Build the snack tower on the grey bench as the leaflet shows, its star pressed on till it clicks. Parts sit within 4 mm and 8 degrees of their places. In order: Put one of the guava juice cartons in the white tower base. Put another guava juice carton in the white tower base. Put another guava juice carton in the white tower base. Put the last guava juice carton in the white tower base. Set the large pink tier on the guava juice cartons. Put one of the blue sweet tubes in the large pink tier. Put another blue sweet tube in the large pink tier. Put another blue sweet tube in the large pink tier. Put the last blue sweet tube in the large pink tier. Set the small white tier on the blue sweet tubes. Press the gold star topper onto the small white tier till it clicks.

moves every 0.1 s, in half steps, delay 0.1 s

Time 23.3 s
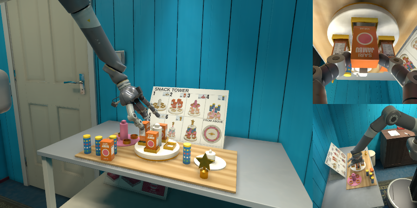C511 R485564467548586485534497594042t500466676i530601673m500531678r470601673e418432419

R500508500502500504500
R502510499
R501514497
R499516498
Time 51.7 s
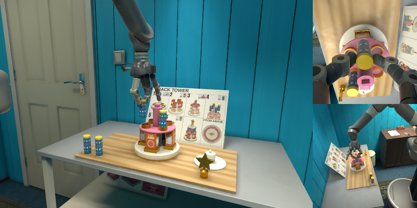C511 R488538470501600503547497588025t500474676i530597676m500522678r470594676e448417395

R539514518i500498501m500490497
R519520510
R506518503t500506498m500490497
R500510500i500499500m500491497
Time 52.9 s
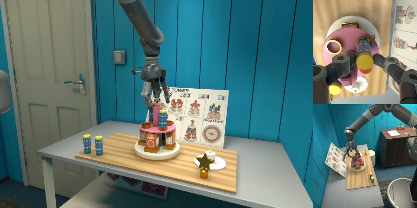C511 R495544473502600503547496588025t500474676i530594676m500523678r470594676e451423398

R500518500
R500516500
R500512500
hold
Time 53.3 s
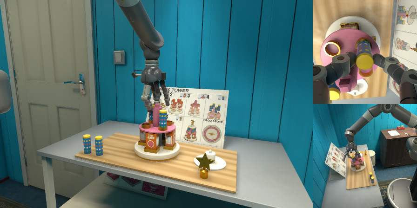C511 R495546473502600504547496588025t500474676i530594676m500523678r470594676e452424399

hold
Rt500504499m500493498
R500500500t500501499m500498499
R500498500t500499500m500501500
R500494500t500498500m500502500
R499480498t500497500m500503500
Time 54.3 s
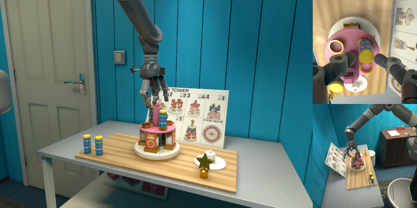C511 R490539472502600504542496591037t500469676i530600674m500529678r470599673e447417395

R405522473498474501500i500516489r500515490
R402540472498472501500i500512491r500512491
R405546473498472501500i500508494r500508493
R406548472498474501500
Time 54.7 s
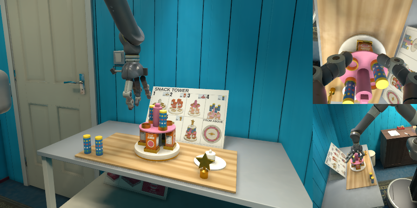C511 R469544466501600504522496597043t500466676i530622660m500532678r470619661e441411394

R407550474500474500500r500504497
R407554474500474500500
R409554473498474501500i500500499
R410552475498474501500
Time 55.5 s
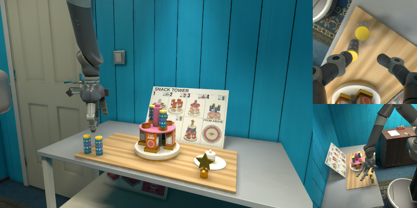C511 R432564456500600503486497599043t500466676i530622660m500532678r470625657e430412401

R473516492500492500500
R488508495
Ri500503497
hold
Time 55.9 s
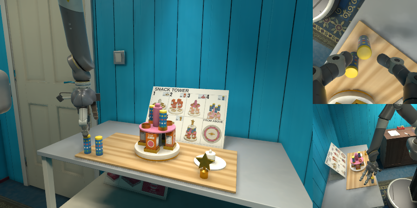C511 R425568454500600503479497598043t500466676i530622659m500532678r470625657e426414404

hold
R500516500
R501532502499500503500t500504500i500502498m500496500
R499540503t500505500m500495500
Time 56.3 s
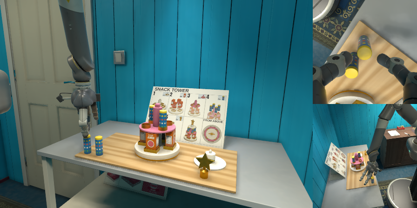C511 R425569454500600503479497598043t500466676i530622659m500532678r470625657e427414404

R501534502t500505500m500495500
R499520498t500505500m500495500
Rt500505500m500495500
Rt500501500m500499500
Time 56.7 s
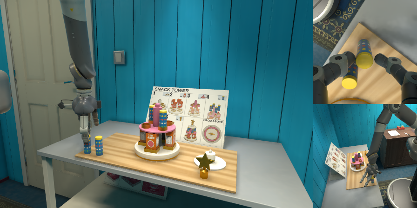C511 R425576454499600503479497598032t500471676i530621660m500526678r470625657e428419408

Rt500507498i500502498m500490497r500498502
R500500500t500513496i500498501m500480493r500495505
R500490500t500517494i500494505m500474490r500492506
R500476500i500493506m500477491r500492507
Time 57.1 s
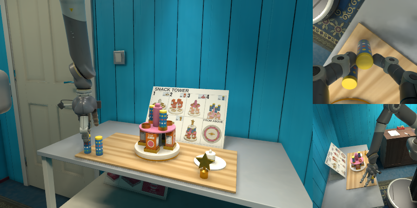C511 R425575454499600503479497598024t500475675i530616664m500522677r470620661e428419407

R502454499t500514495i500494504m500480492r500492506
R508434498t500513496i500495504m500482494r500492506
R521418501500498500500t500511496i500495503m500484494r500492506
R537412501500496500500t500511497i500494504m500485495r500492505
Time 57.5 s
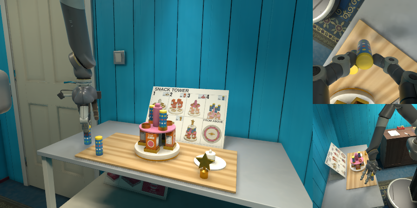C511 R427561454499600504479496598024t500475675i530610669m500522677r470611668e429409398

R557418502498494501500t500510497m500485495r500493504
R572430503498494501500t500509497i500495503m500486495r500497502
R586446505498494501500r500496502
R597460504500494500500m500487496r500496502
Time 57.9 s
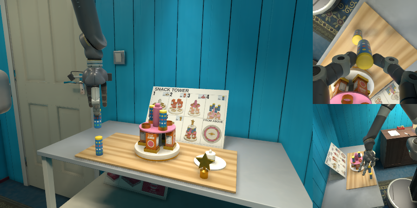C511 R443544455499600503474497597024t500475675i530604673m500522677r470605672e435402387

R601474504500492500500t500508498i500498501m500488496r500497501
R605484502500492500500r500497501
R606490504500492500500i500498501r500496502
R604492504500492500500m500489496r500495502
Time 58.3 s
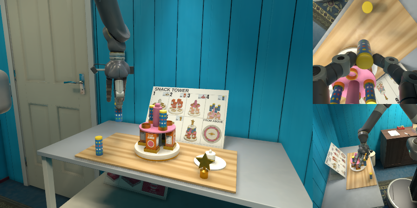C511 R466539455498600504468496595025t500474676i530602674m500522678r470600674e445405383

R597496504500494500500t500507498i500498501r500495502
R587498502500494500500m500490497
R571502501499494498500r500498501
R553508502499496498500i500498500m500491497
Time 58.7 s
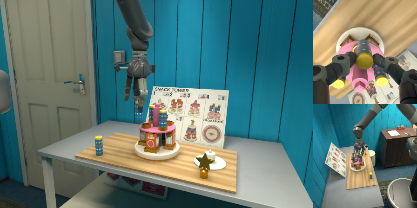C511 R485538455498600503463496593025t500474676i530600674m500522678r470595676e453410382

R528516501t500506498
R510518502i500498501
R500512500i500496502
hold
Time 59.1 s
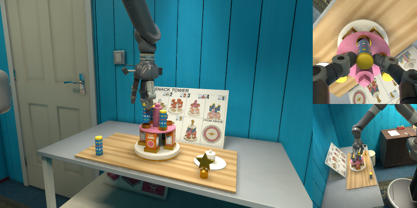C511 R489541455498600503463497593025t500474676i530598675m500523678r470595676e456413383

R500502500i500497501
hold
hold
R499506498502500499500
R499508498
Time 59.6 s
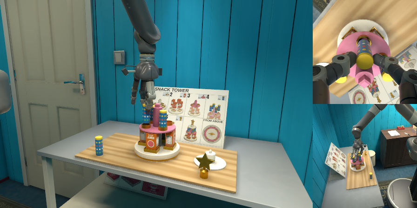C511 R489542455499600503463496593025t500474676i530595676m500523678r470595676e456413383

R500512500
R500516500
R500518500
R500516500
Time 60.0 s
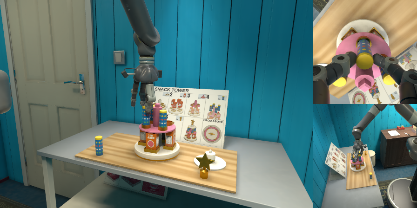C511 R489544455499600503463496593025t500474676i530595676m500523678r470595676e456414384

R500514500
R500512500
hold
hold
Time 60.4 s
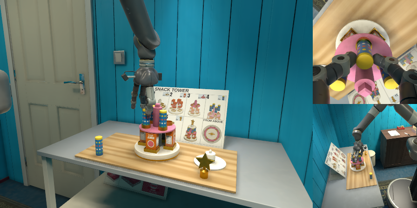C511 R489547455499600503463496593025t500475676i530595676m500523678r470595676e457415385

hold
Rt500505499m500493498
R500500500t500502499m500497499
R500498500t500499500m500501500
R500496500t500498500m500502500
R496484500t500496500m500503500
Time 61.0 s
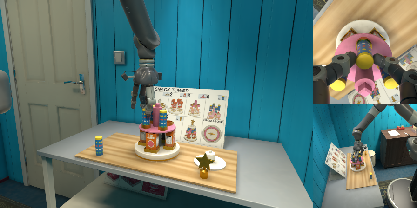C511 R489546455499600504463496593027t500473676i530595676m500524678r470595676e457415384

R486474498t500495500m500504500
R459490494t500494500i500515492m500507500r500515492
R430516491t500495500i500517491r500520489
R413538489i500520488r500524485
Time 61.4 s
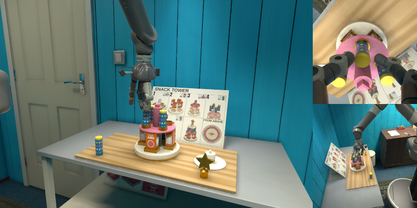C511 R482543455499600504463496593038t500468676i530601673m500529678r470601673e452410384

R407550490i500516489r500516489
R406556488i500513490r500511491
R409558489i500509493
R411558490r500503497
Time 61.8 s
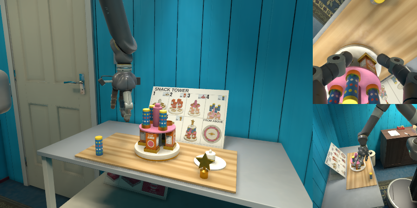C511 R464552453499600503463496593043t500466676i530619662m500532678r470621660e447410388

R413556489i500502498r500505496
R425546490
R440538493r500504496
R459528494i500504497r500501499
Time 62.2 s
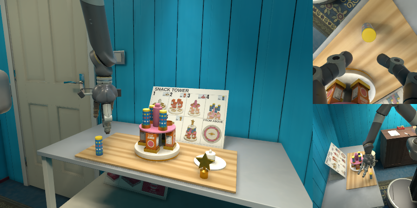C511 R445564451499600503463496593043t500466676i530622659m500532678r470624658e440412396

R475518495
R490508498i500504496
Ri500501499
hold
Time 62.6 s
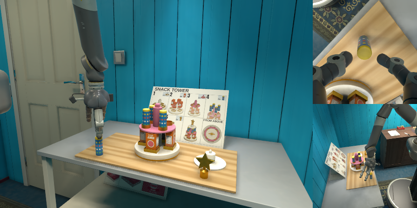C511 R439568450499600503463496593043t500466676i530625657m500532678r470625657e437414399

hold
R500518500
R500534500t500504500m500496500
R500538500497500499500t500505500m500495500
R501534502t500505500m500495500
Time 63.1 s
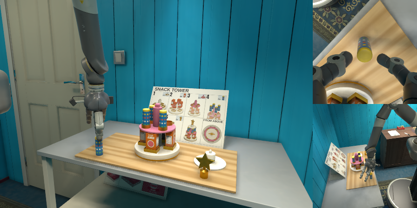C511 R439573450499600503463497593040t500467676i530625657m500530678r470625657e437418403

R498522501t500505500m500495500
Rt500505500m500495500
Rt500502499m500496499
Rt500510497i500495504m500486495r500496504
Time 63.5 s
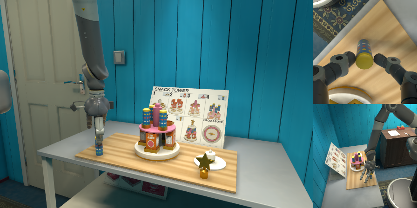C511 R439576451499600502463497593029t500473676i530625657m500525678r470625657e437420404

R501500497t500516495i500493506m500476491r500493506
R501488497t500517494i500493506m500476490r500493506
R500474500i500492506m500476491r500492506
R503452501t500515495i500492506m500478492r500492506
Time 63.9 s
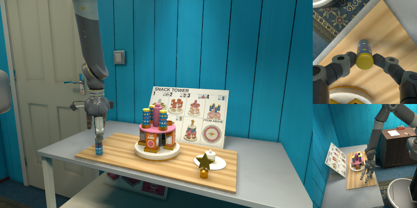C511 R439575450499600502463497593024t500475675i530619662m500522677r470619662e437419404

R510432502500502500500t500514495i500492506m500479492r500492506
R523416506501504502500t500513496i500492505m500480493r500492505
R536410508501508502500i500492505m500481493r500492505
R549410513500510500500t500512496i500492505r500492505
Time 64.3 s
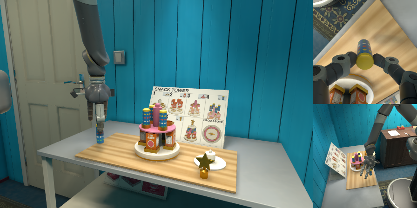C511 R443558451499600503465496594024t500475675i530608669m500522677r470609669e437407391

R560416516498512501500i500492505m500482494r500492505
R569424516498514501500t500511496i500493504m500483494
R579430517500516500500i500496502r500496502
R583436520500518500500
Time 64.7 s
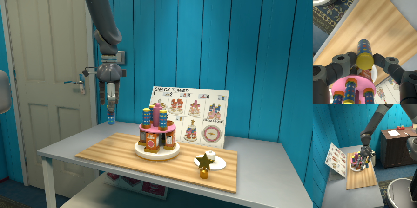C511 R454541454499600503473497596024t500475675i530601674m500522677r470601674e438402384

R585442521498518501500t500510497i500498500m500484495
R588446522500518500500i500498501r500499500
R593450522500518500500i500497501r500498501
R593454522500518500500
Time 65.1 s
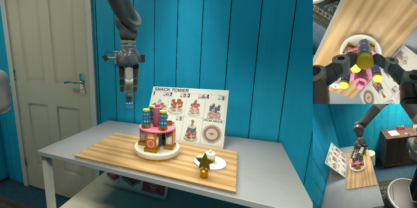C511 R476525459500600504488496599024t500475675i530597675m500523678r470599675e443403381

R595458523500520500500i500497501m500485495r500497501
R598470523500520500500t500509497m500486495r500498500
R598488523502520499500
R593522522501520497500r500499500
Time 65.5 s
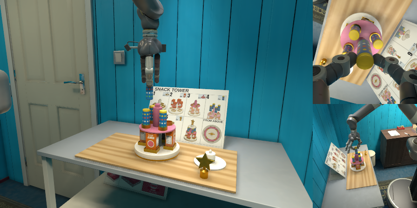C511 R497517463499600504503496600025t500475675i530594676m500523678r470595676e451410385

R577552518499516498500
R551576512500510500500
R526584507502504499500
R507576501
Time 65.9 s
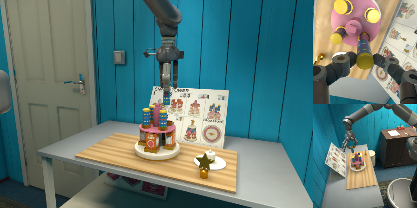C511 R512527466499600503513497599025t500475675i530594676m500523678r470595676e458421390

R500560500
R498544501
R498528501
R499514498
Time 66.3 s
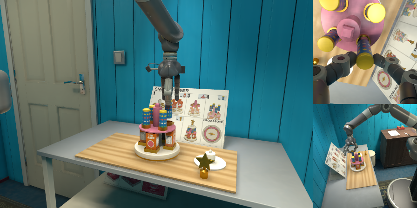C511 R513541467500600503514497599025t500475675i530594676m500523678r470595676e461428393

hold
hold
hold
R498506501502502499500
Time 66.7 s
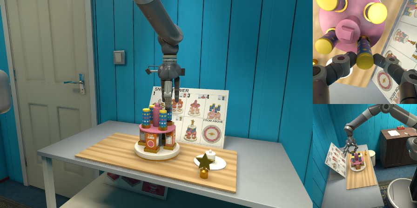C511 R513541467500600504513496599025t500475675i530594676m500523678r470595676e461427393

R498510501
R499512498e506500495
R501516497
R500518500
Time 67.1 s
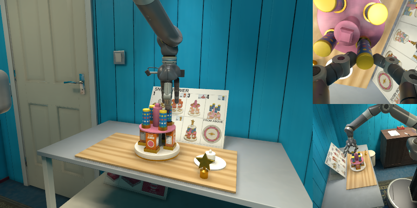C511 R513543466501600504514496599025t500475675i530594676m500523678r470595676e462428393

R498518501
R500514500
R502510499
R500506500
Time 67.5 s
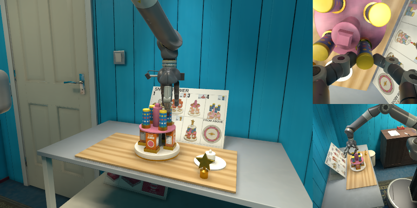C511 R513547466501600504514496599025t500475675i530594676m500523678r470595676e463429393

hold
hold
hold
R500502500t500506498m500490497
R500500500t500502499m500496499
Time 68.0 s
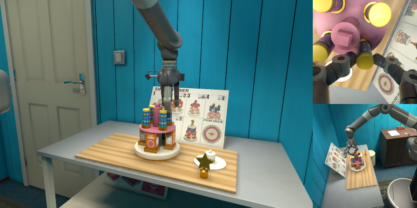C511 R513547467501600504514496599025t500475675i530594676m500523678r470595676e463430393

R500498500t500499500m500501500
R500494500t500498500m500502500
R502482499t500497500m500503500
R504470495t500499500m500500499
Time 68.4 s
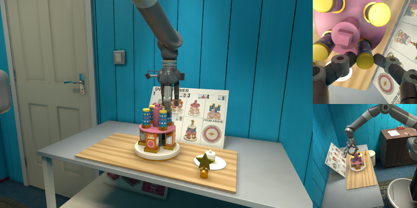C511 R513546467501600504514496599028t500473675i530594676m500525678r470595676e463429393

R525468483t500495500i500502499m500505500r500502499
R547482464t500489500i500515492m500512500r500514492
R564514453i500520489r500520489
R570544448i500522486r500518490
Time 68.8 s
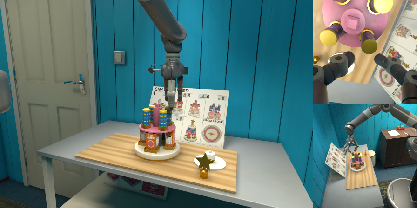C511 R520540461501600505514495599042t500467676i530601673m500532678r470601672e466428389

R568564449498500501500t500496500i500517488r500513491
R567568451i500511491r500511491
R565570452i500507494r500509493
R564570453499500498500
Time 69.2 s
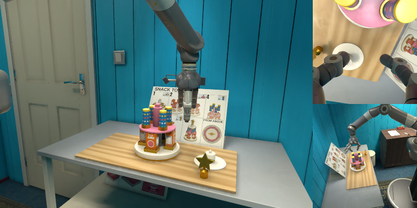C511 R535554450500600503514497599053t500461676i530622659m500537678r470620661e475439386

R561570452r500503498
R560568455i500501499
R550560462
R539550471
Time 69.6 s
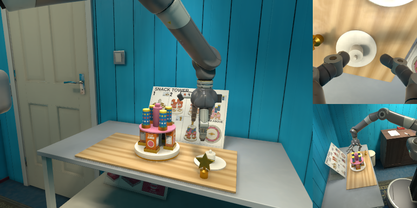C511 R547567441500600503514497599053t500461676i530624657m500537678r470624657e481449383

R525536483
R512524489
R504512495
R502504499
